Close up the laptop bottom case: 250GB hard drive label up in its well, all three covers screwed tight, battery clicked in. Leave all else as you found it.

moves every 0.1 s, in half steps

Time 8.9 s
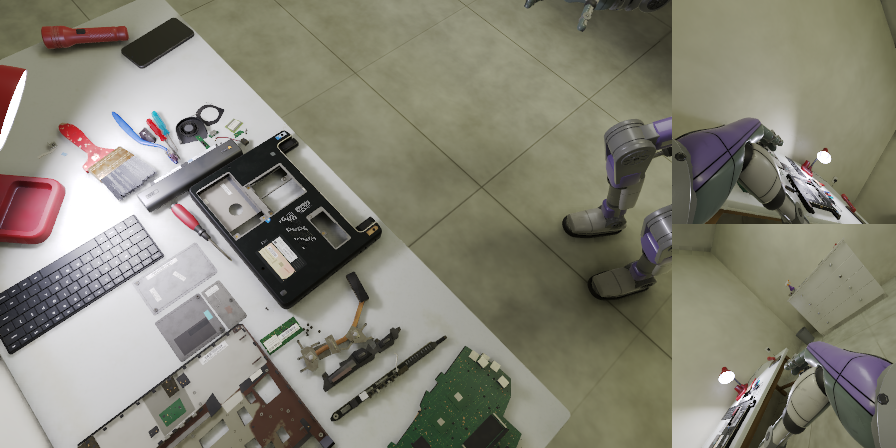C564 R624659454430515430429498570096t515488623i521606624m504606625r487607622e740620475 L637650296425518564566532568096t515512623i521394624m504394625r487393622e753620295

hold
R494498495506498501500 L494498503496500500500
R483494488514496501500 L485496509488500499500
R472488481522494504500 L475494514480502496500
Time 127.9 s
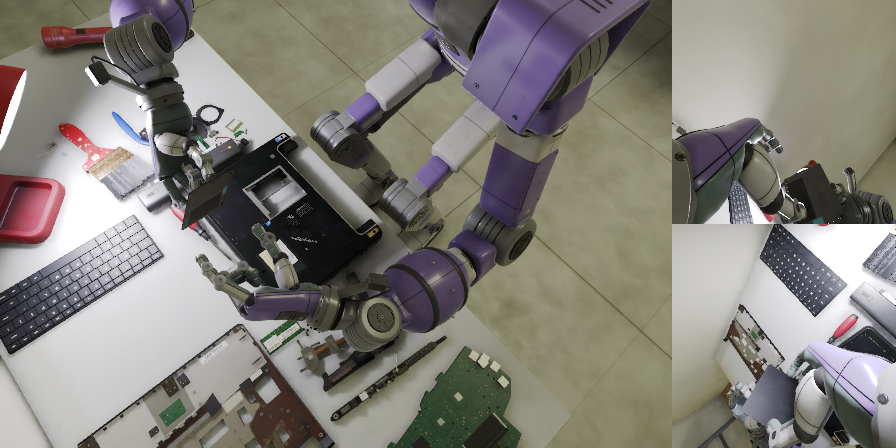C564 R464650334568503427471593476043t515508618i515589618m507545565r490542558e443641449 L476652315437488577572527564051t515498624i515408625m507456574r490459566e581677337

R507512511484472520500 L516506478483492492500
R507514511484472522500 L512506483481492492500
R507514511484472522500 L512506485481492492500
R509514511484472522500 L512506485481492492500
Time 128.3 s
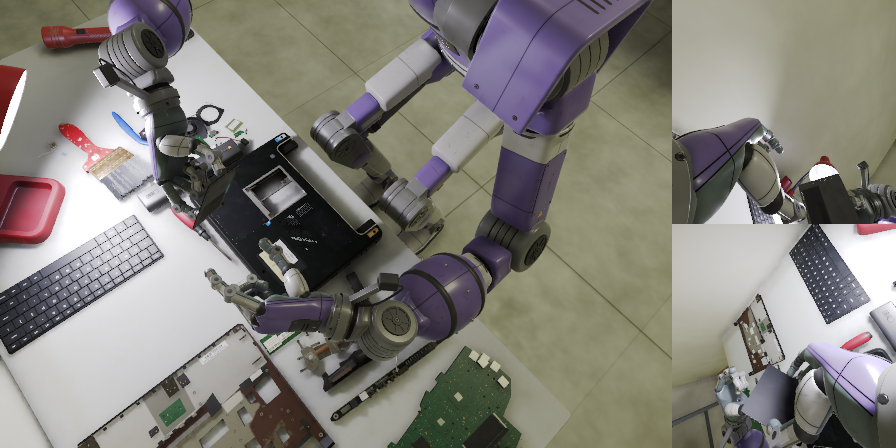C564 R466653337582508444463582456043t515509618i515589618m507545565r490542558e445642450 L479654310432504573570532564051t515498624i515408625m507456574r490459566e586676334

R509512511484472520500e500500498 L509506487481492492500
R509512511486472521500 L509504487481492490500
R507512511484472522500 L509504487481492490500
R509512511484472522500 L507504489481492492500
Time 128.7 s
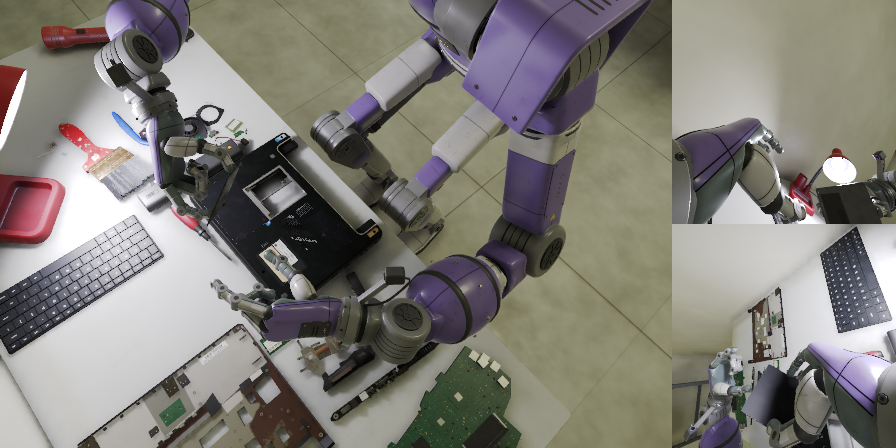C564 R469656340590516460461569439043t515509618i515589618m507545565r490542558e445643449 L481655308429519568569537563051t515498624i515408625m507456574r490459566e590673331

R509512511484472522500 L507504489483492492500
R509512511486472521500 L507504489483492492500
R509512511486472523500 L507504489481492492500
R509512509484472522500 L507506489481492492500
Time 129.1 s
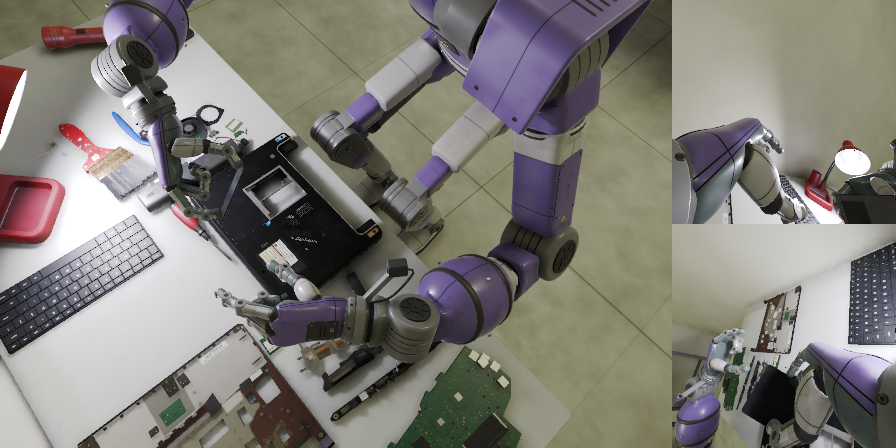C564 R471659343593528477465556425043t515509618i515589618m507545565r490542558e445644447 L482657305426531560567541561051t515498624i515408625m507456574r490459566e594671329

R511512509484470522500 L507506491481492492500e524484484
R511512511484472520500 L507506491481490490500e524484484
R511510511484472520500 L507504491481490490500e519488488
R511510511486472521500 L507504491481492492500e515490491
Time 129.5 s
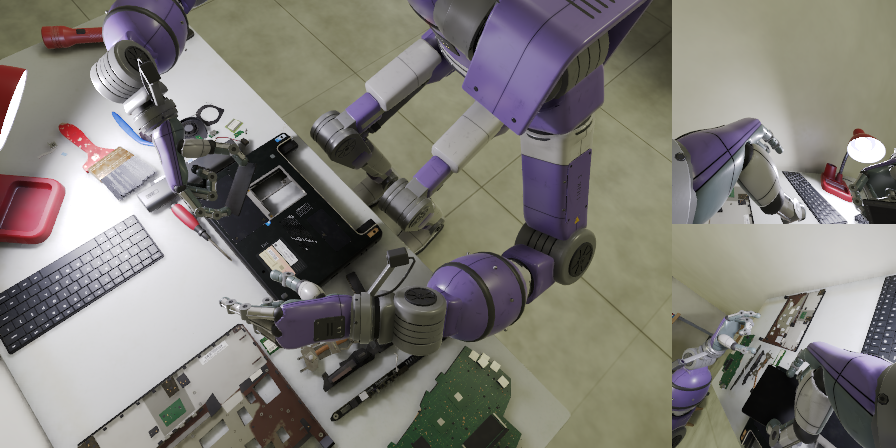C564 R473662346591540492475541412043t515509618i515589618m507545565r490542558e445645445 L483658302425544549566545560051t515498624i515408625m507456574r490459566e599669326

R511512511486472523500 L507504489481492492500
R511512511484472522500 L507506489481492492500
R513510511484472522500 L507506491481492492500
R513510511486472521500 L507506491483492492500
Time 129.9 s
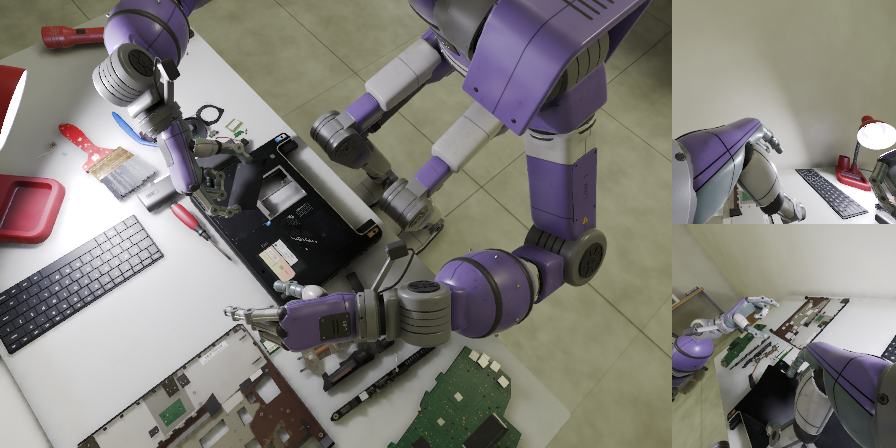C564 R475665349583555505488527405043t515509618i515589618m507545565r490542558e445646444 L485660300425555538566550557051t515498624i515408625m507456574r490459566e601667324

R513510511486472521500 L507506491483492490500
R511512511484472522500 L505506490481492490500
R513512513484472522500 L505506490481492492500
R513510513484472520500 L507506491481492492500
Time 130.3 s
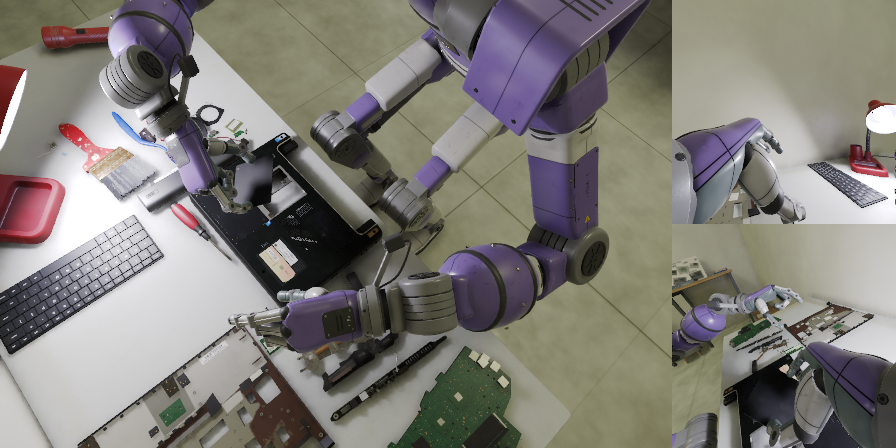C564 R477668352571569514505515401043t515509618i515589618m507545565r490542558e445646442 L486662297427564525565553554051t515498624i515408625m507456574r490459566e602666325

R513510513484472520500 L507506491481492492500
R513512513484472522500 L505506490481492492500
R513512513486472523500 L505506490481492490500
R515512514486472523500 L507506491481492490500
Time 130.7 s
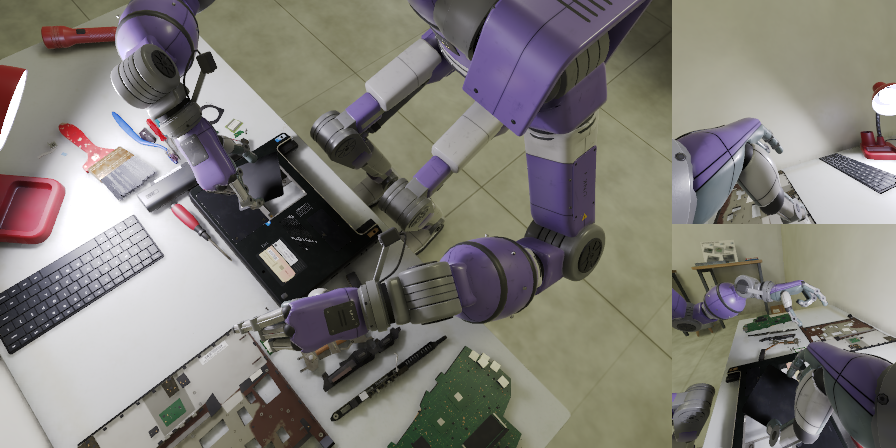C564 R480671355555581519524506403043t515509618i515589618m507545565r490542558e445646442 L488663294431571511566556550051t515498624i515408625m507456574r490459566e602668327

R515512514486472521500 L507506493481492492500
R515512514484472520500 L505506492481492492500
R513512513484472520500 L505506490481492492500
R513514515484472522500e495494506 L505508490481490490500
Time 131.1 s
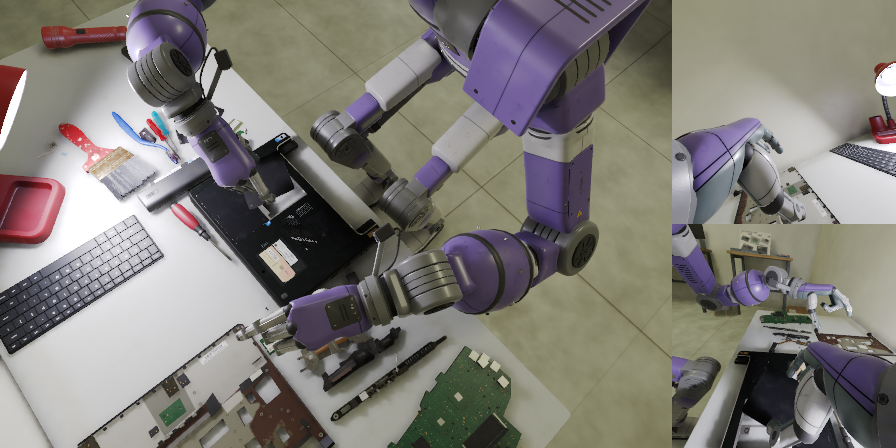C564 R482674358538591519542501409043t515509618i515589618m507545565r490542558e446646442 L489665292435576497567559545051t515498624i515408625m507456574r490459566e601669330

R515514516484472522500 L507508491481490490500
R515514516484472520500 L505508490481492492500
R515518516486472521500 L505508490481492492500
R515524516486472523500 L505508490481492492500
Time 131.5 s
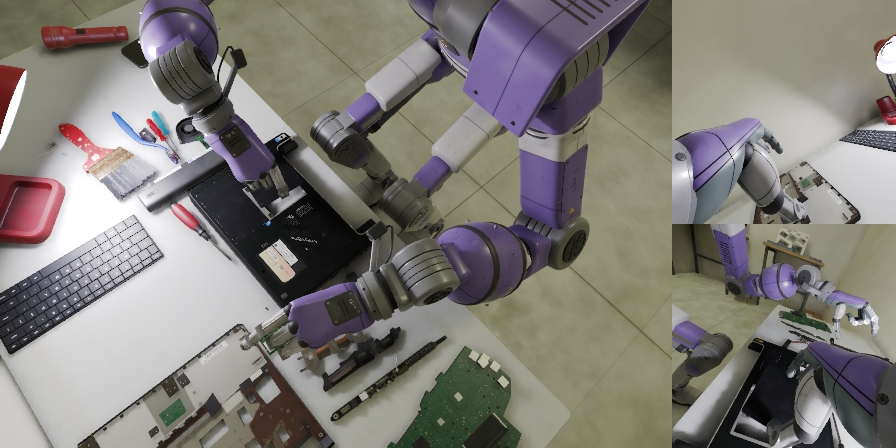C564 R484678361519597514560499420043t515509618i515589618m507545565r490542558e445646443 L490667289440578482567561541051t515498624i515408625m507456574r490459566e600672333

R513532515486474521500 L505506492483492492500
R509544511488482515500 L505506492485494492500
R505552507493490507500 L505506494489494493500
R502540502 L502504496492496495500
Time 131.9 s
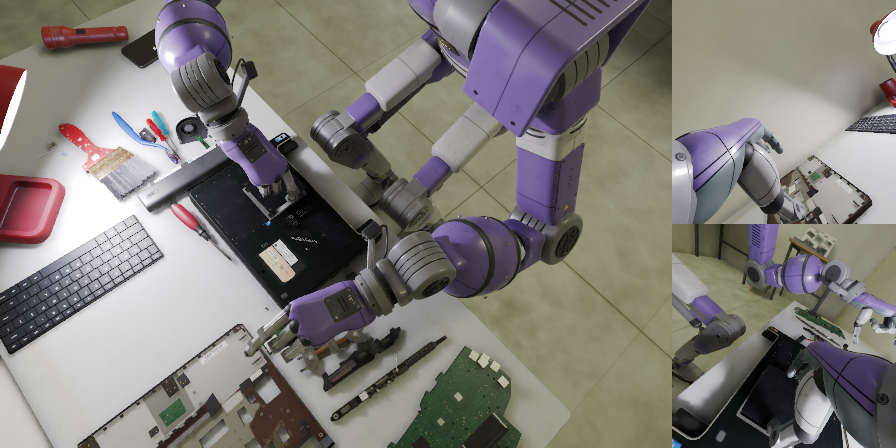C564 R485688363509599508569500428043t515509618i515589618m507545565r490542558e447648445 L492668287445579471569562538051t515498624i515408625m507456574r490459566e599673336

R500518500
R500506500 L500500500498500500500
hold
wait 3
R500502500
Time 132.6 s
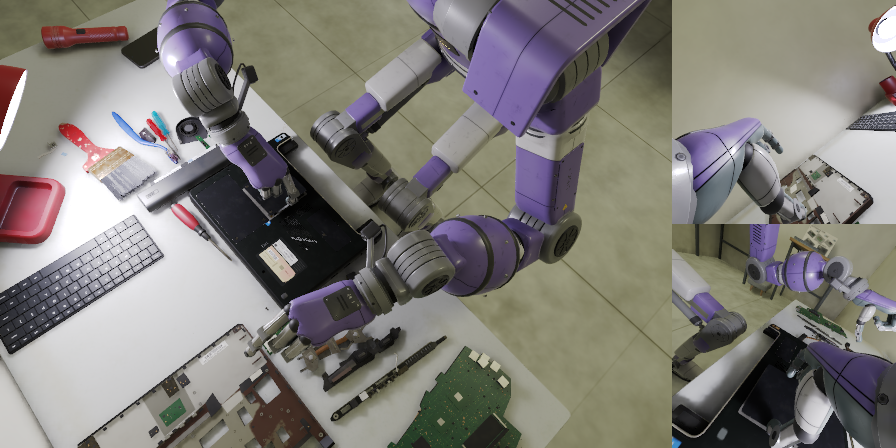C564 R485689363509599508569500428043t515509618i515589618m507545565r490542558e448649446 L492668287446578470569562537051t515498624i515408625m507456574r490459566e598674337

R498506502500502500500
R496508504
R496510504502502500500
R500510502502502500500
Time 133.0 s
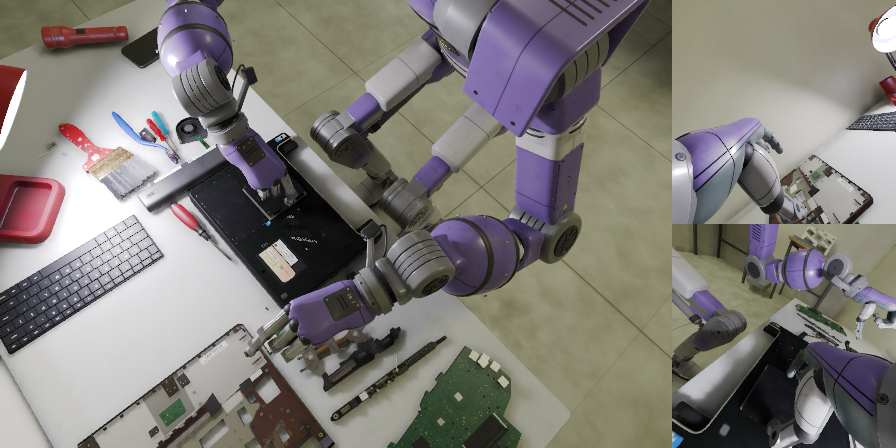C564 R485691363509599509568500427043t515509618i515589618m507545565r490542558e448649447 L492668287446578470569562537051t515498624i515408625m507456574r490459566e598674337

R502510500
R500510500
R500500500
hold
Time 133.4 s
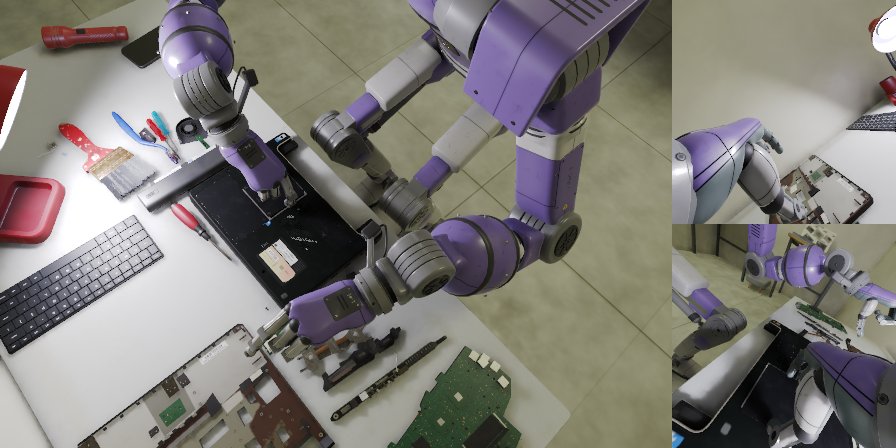C564 R485691363508599509568501427043t515509618i515590618m507545565r490542558e449649447 L492668287445578470569562537051t515498624i515408625m507456574r490459566e598674337

hold
hold
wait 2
R500496500t499504499i501492499
R500492500t499501500i500497500
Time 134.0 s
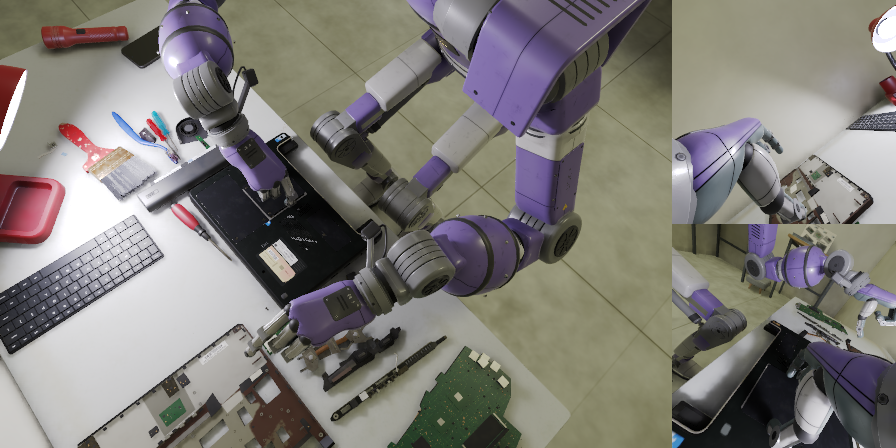C564 R485691363509599509568501427043t515509618i515590618m507545565r490542558e449649447 L492668287446578470569562537051t515498624i515408625m507456574r490459566e598674337

R500490500t500500501i500501501
R500490500t500499502i500502502
R500490500t501499504i500503504
R500492500t503497504i500502505m500499503r500499503
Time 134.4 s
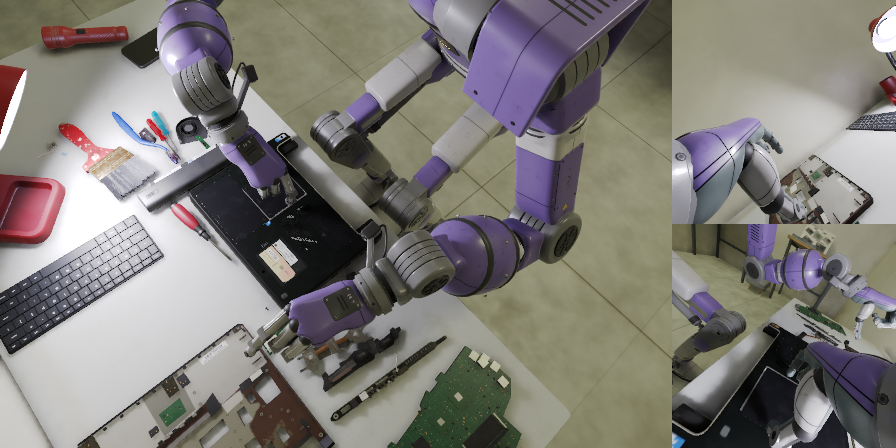C564 R485689363509599509568501427045t515508620i515591619m507545565r490542558e448649447 L492668287446578470569562537051t515498624i515408625m507456574r490459566e598674337

R500494500t502497503i500499504m500499506r500499505
Rt499497501i500497502m500500506r500499506
R500500500i500497501m500500506r500499505
hold
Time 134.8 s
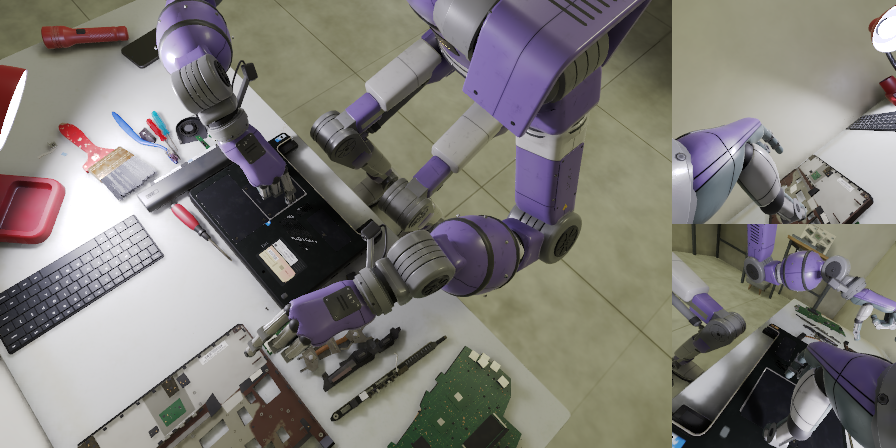C564 R485688363509599509568501427048t515504623i515591624m507544571r490541564e448649447 L492668287446578470569562537051t515498624i515408625m507456574r490459566e598674337

hold
R493498509502502504500r500500501
R484496520505502509500
R477494532509504511500m500500501
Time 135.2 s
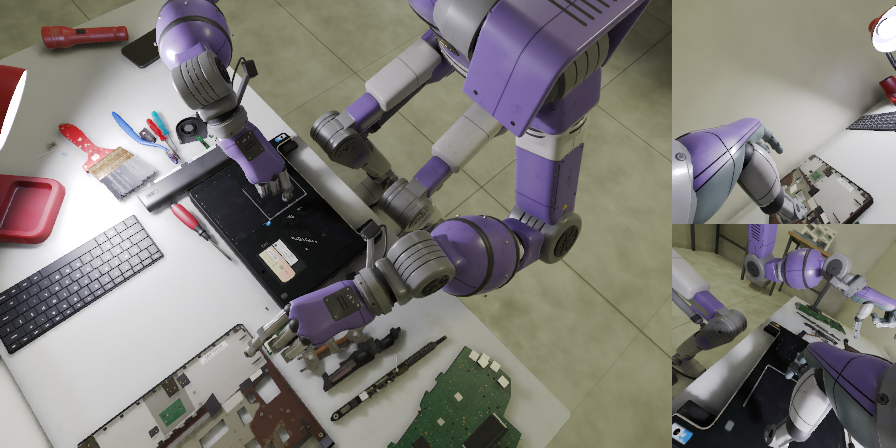C564 R483688366506599510567504426048t515504623i515590624m507544574r490540566e447647448 L492668287446578470569562537051t515498624i515408625m507456574r490459566e598674337

R474494536511504513500
R481502524507502509500
R491512509
R498510502502500500500
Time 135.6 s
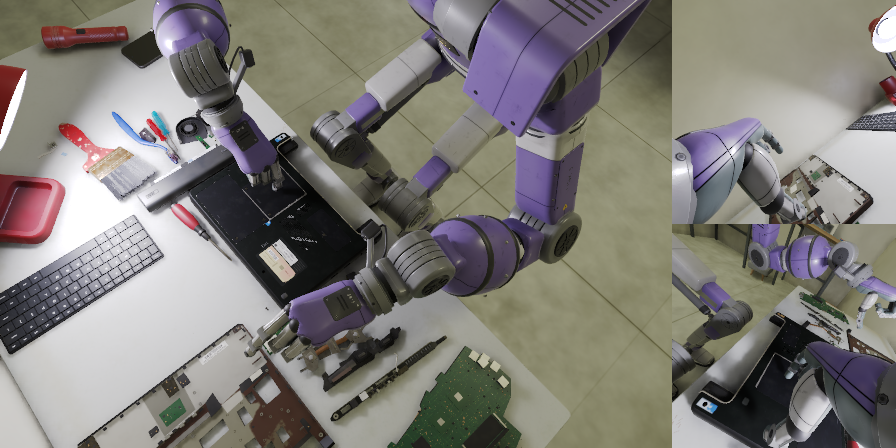C564 R479688371500599515565511425048t515504623i515590624m507544574r490540566e447645451 L492668287445578470569562537051t515498624i515408625m507456574r490459566e598674337

hold
hold
hold
R500502500
R500504500
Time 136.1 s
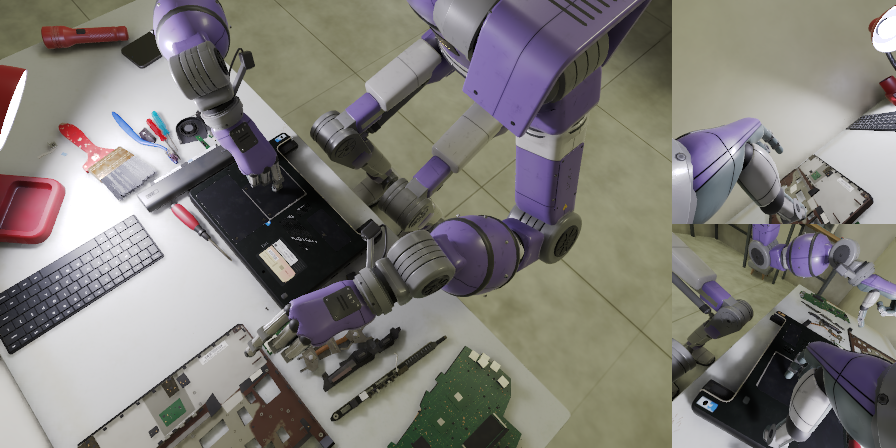C564 R479689371500599516565512425048t515504623i515590624m507544574r490540566e447645451 L492668287446578470569562537051t515498624i515408625m507456574r490459566e598674337

R502504500
R500504500
R502506500
R502506498
R506504497
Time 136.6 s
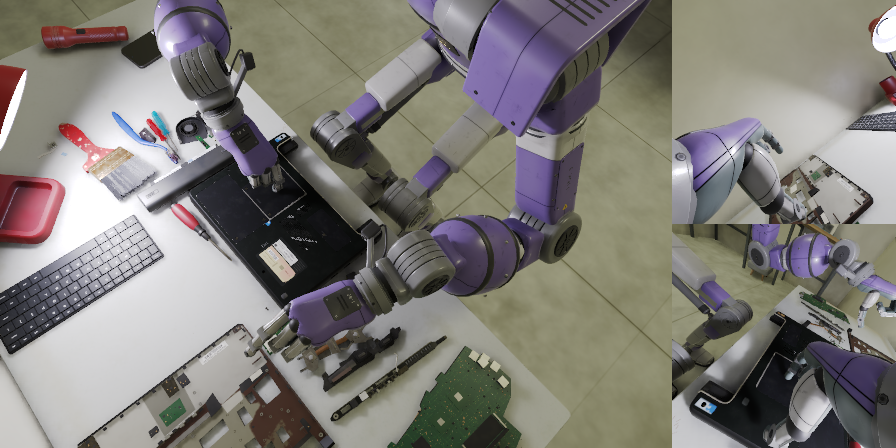C564 R480689370501599515565511425047t515504623i515588624m507544574r490540566e447645451 L492668287446578470569562537051t515498624i515408625m507456574r490459566e598674337

R509504495
R508504497
R508506499i500503500
R510504501i500505500
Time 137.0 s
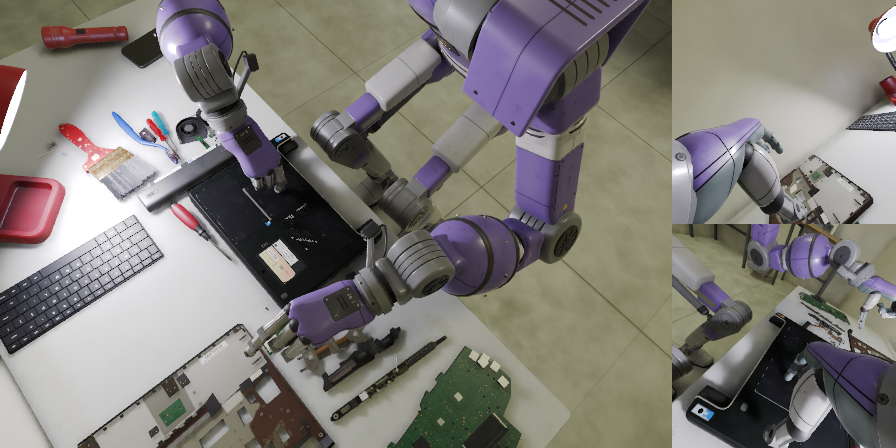C564 R481689370501599515565511425046t515504623i515586624m507544574r490540566e447646450 L492668287446578470569562537051t515498624i515408625m507456574r490459566e598674337

R510504503i501506500
R508504503i501506500
Ri501506500
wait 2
R502508500i501505500
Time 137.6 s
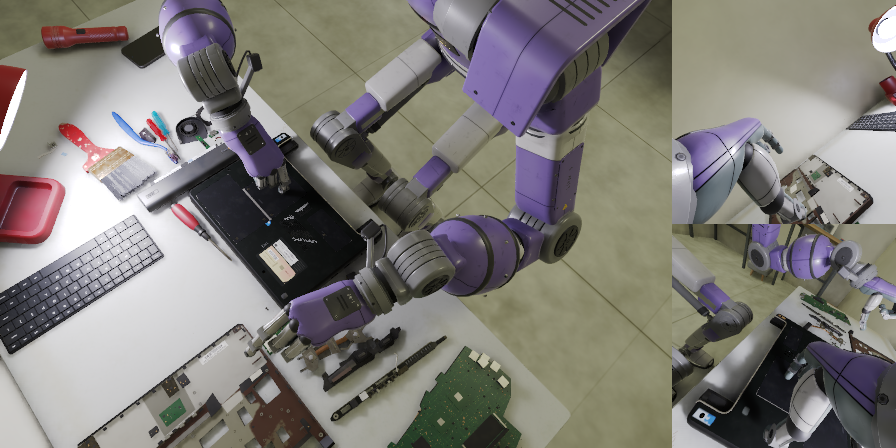C564 R482689370501599515565511425047t515504623i515589624m507544574r490540566e447646450 L492668287446578470569562537051t515498624i515408625m507456574r490459566e598674337

R502512500
R500516500
R500516502
R500518504i500506500
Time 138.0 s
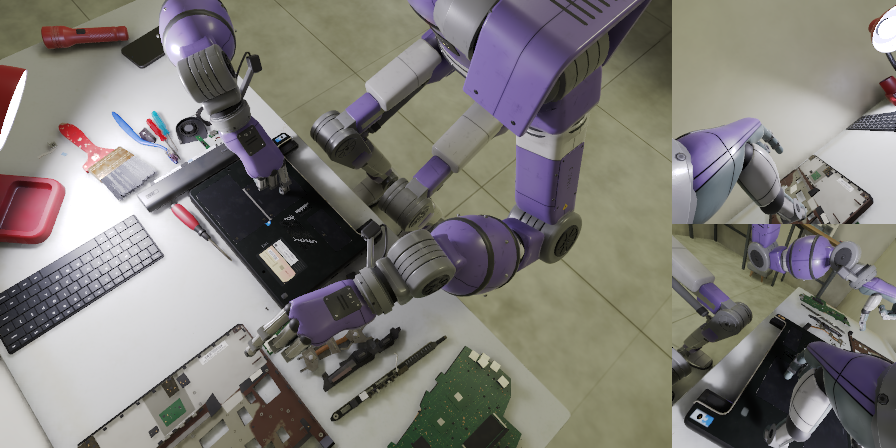C564 R482689369501599514565510425047t515504623i516588625m507544574r490540566e447647450 L492668287445578470569562537051t515498624i515408625m507456574r490459566e598673337

hold
R500518504
R500520502
Ri499507499
hold
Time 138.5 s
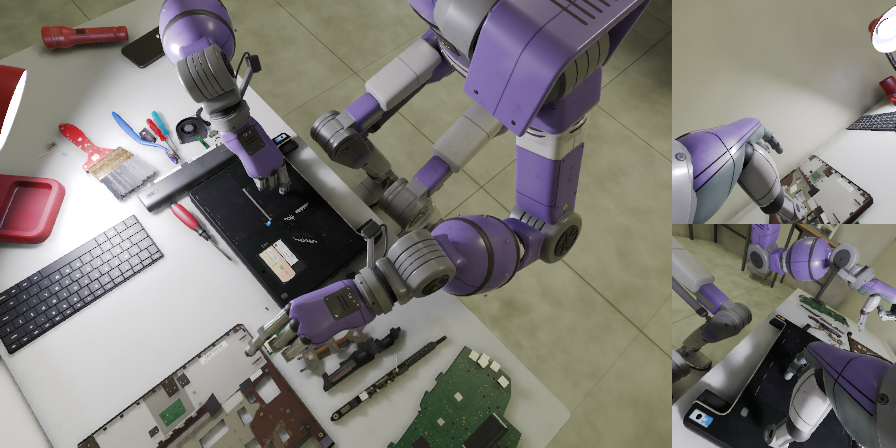C564 R482690369502599513566509425047t515504623i516588624m507544574r490540566e448647451 L492668287445578470569562537051t515498624i515408625m507456574r490459566e598674337

hold
R500494502
R497474494503500506500i498508500
R486470458497500508500i499502500
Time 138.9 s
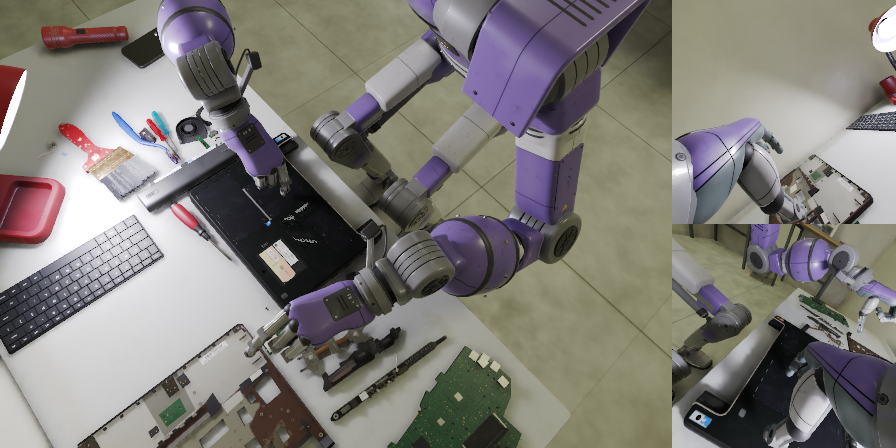C564 R482686368500599514566510425050t515504623i514595624m507544574r490540566e447646449 L492668287446578470569562538051t515498624i515408625m507456574r490459566e598674337

R475482429491500509500i500496501
R469496412487500509500i501494501
R469504410485500509500
R471506411485500509500
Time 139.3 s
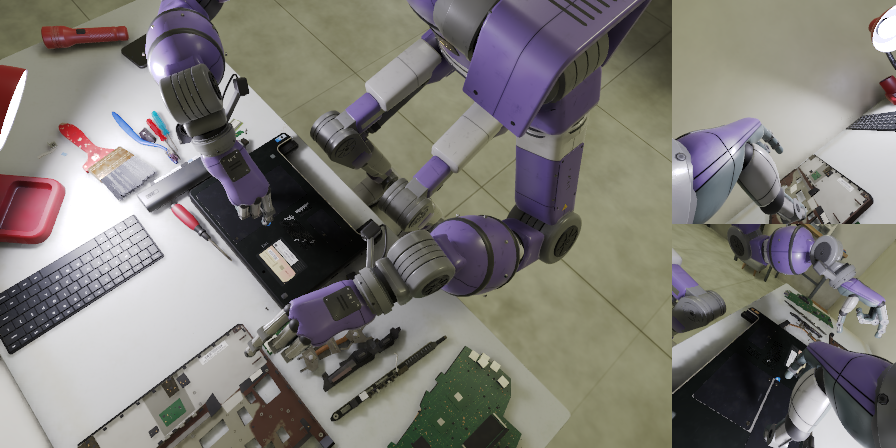C564 R475686350494600505565508424048t515504623i515590625m507544574r490540566e446648436 L492668287446578470569562538051t515498624i515408625m507456574r490459566e598674337

R469508410483500510500
R469514410483500510500
R472520421485500509500
R483536450
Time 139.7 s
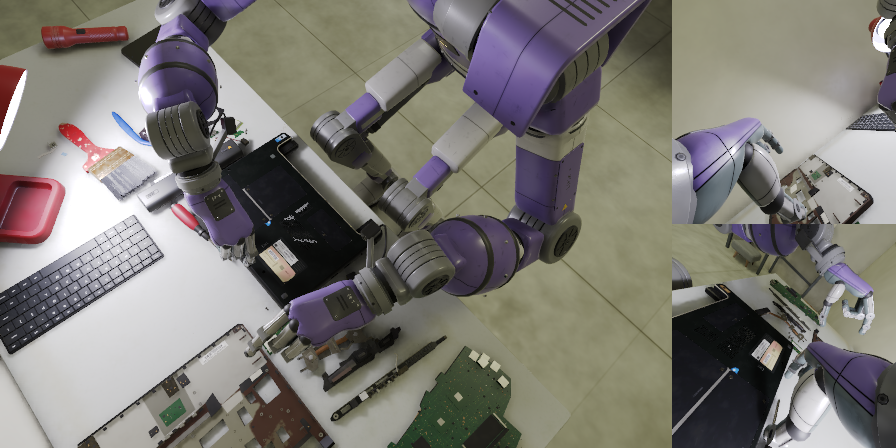C564 R469688333489599496565504424047t515504623i515590625m507544574r490540566e448650424 L492668287446578470569562538051t515498624i515408625m507456574r490459566e598674337

R492548479
R498538498498500502500
R500520502
R504506504
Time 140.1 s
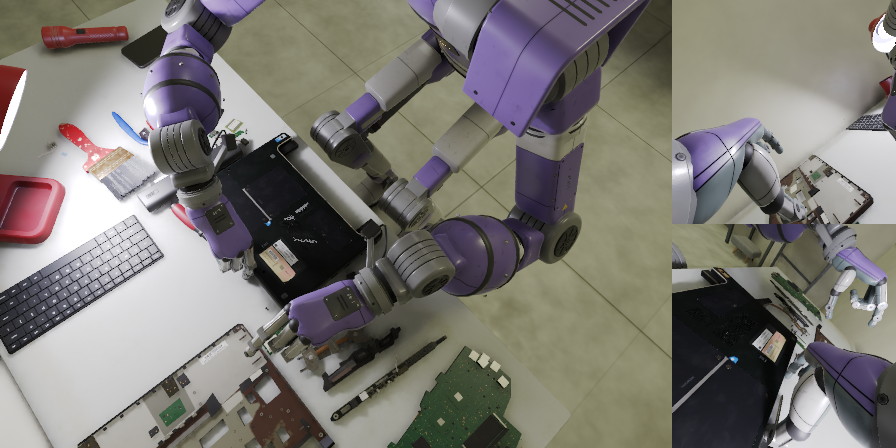C564 R468695331487599494565504424047t515504623i515589625m507544574r490540566e450653423 L492668287446578470569562537051t515498624i515408625m507456574r490459566e598674337

R507502509
R511502509
R511502509
R511502509
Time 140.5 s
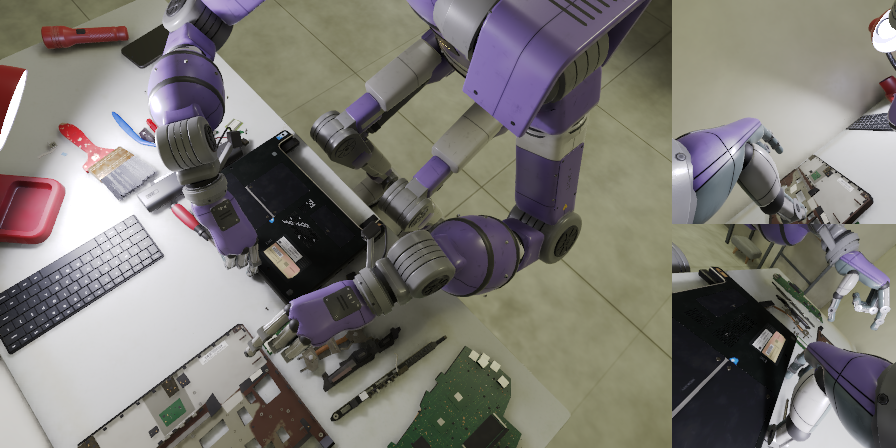C564 R470695332487599494565503424047t514504623i515590625m507544574r490540566e451653424 L492668287446578470569562537051t515498624i515408625m507456574r490459566e598674337

R509502509t501500501
R507502507
R504502504i501500500
R500500500t500501500i501499499
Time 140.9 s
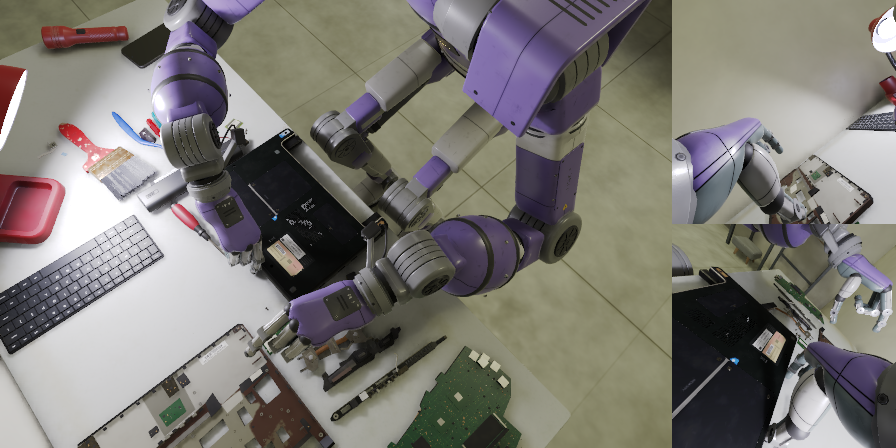C564 R472695333487599494565503424048t514504624i515590624m507544574r490540566e451654425 L492668287446578470569562537051t515498624i515408625m507456574r490459566e598674337

R496492498
R494468495
R496444496t501500500e481474492
R498450498i500501501
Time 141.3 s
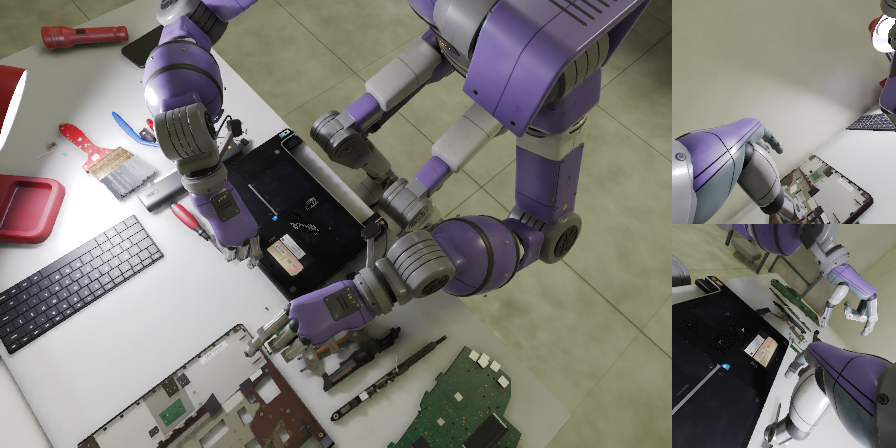C564 R471688333487599494565504424046t514505624i515589624m507544574r490540566e449651424 L492668287445578470569562537051t515498624i515408625m507456574r490459566e598674337

R498468500
R498486500
hold
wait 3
R500496500 L500496500
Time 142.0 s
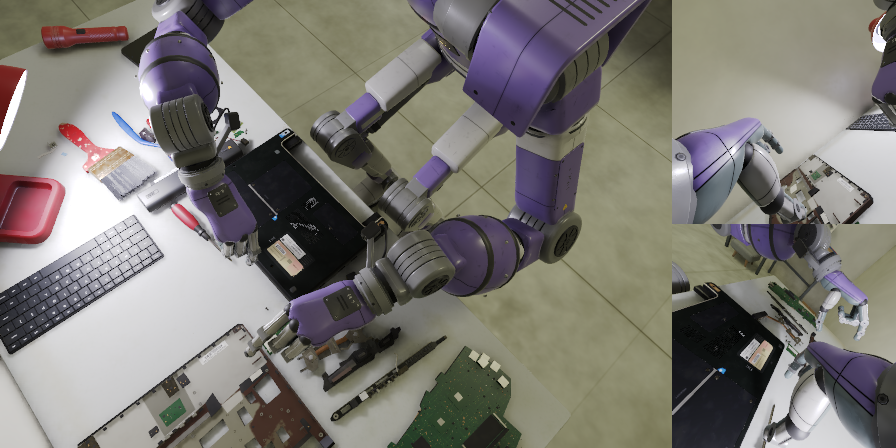C564 R471685333487599494565504424047t515504624i515590625m507544574r490540566e447649424 L492668287446578470569562537051t515498624i515408625m507456574r490459566e598673337

R500484500e508492501 L500484500e502484496
R500468500498500500500e516480502 L500468500e504466496
R502456500e518466502 L502456500e506452497
R500448500e516456500 L502446500e505448494
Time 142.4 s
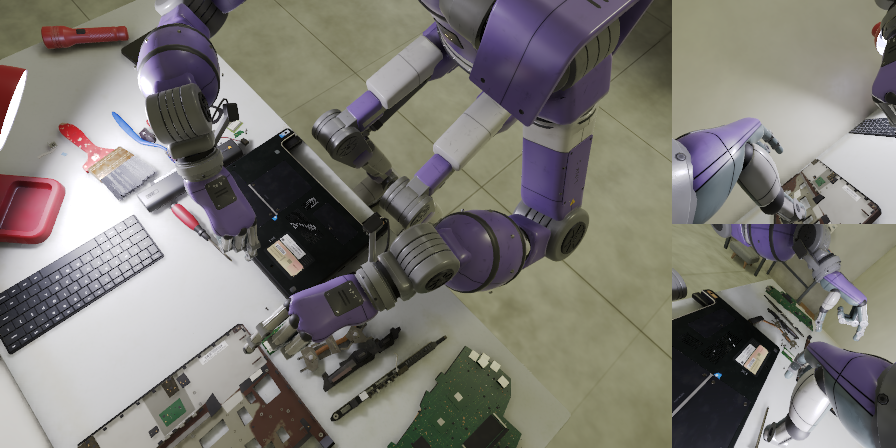C564 R471679333487599493565503424047t515504624i515590625m507544574r490540566e450645424 L492662287445578470569562537051t515498624i515408625m507456574r490459566e599668336

R500444498e514452497 L500444500500500502500e503448494
R500452500e514456499 L498452502e502452498
R500458500e514458501 L500460502e502454500
R500462500e514458501 L500462500e502454500
